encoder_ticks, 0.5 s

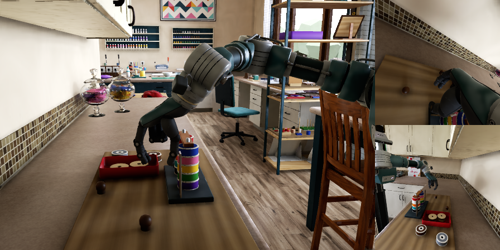R joints 105 9 -97 90 -112 85 -90, 576 110 144, 0 0 -100, 99 -14 0, 42, tips 15 18 124, 24 75 126, 7 75 126, -10 40 66, -22 40 58. Torso joints 685. Base. Camera 373 745 366, 21 -95 -22, -98 -21 0
3245,2151,940,3069,771,3010,1028,42,15,18,124,24,75,126,7,75,126,-10,40,66,-22,40,58,685,0,0,2048

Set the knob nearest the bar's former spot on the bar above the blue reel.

3140,1987,937,2895,695,3070,1137,43,15,18,124,24,75,126,6,75,126,-10,40,66,-21,39,59,685,0,0,2048
